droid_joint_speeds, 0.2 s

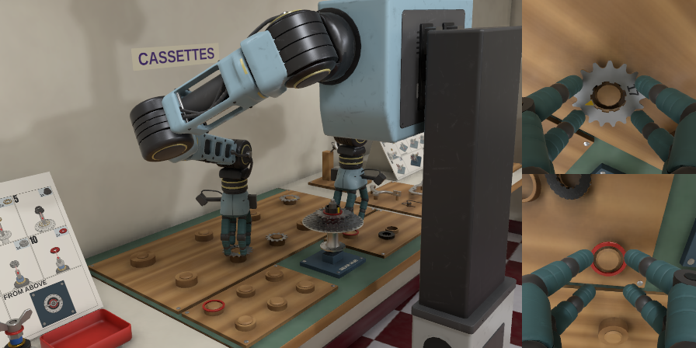R joints 62 63 -111 130 46 -66 -17, 283 -209 53, 0 0 -100, -11 99 0, 26, tips 19 -21 131, 19 21 131, -19 21 131, -19 -21 131. L joints 62 27 -99 95 -119 72 19, 413 71 38, 0 0 -100, 58 -82 0, 45, tips 19 30 131, 19 -31 131, -19 -31 131, -19 29 131. Torso joints 863. Base. Camera -427 887 530, 66 -71 -27, -74 -67 -4

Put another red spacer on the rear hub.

[0.00, 0.00, 0.00, 0.00, 0.00, 0.00, 0.00, 0.77, 0.000, 0.000, 0.000, 0.000, 0.000, 0.000, 0.000, 0.000, 0.000, 0.000, 0.000, 0.000, 0.14, 0.07, 0.10, 0.44, 0.07, 0.29, 0.33, 0.74, 0.000, 0.000, 0.000, 0.000, 0.000, 0.000, 0.000, 0.000, 0.000, 0.000, 0.000, 0.000, 0.000, 0.000, 0.000, 0.00]
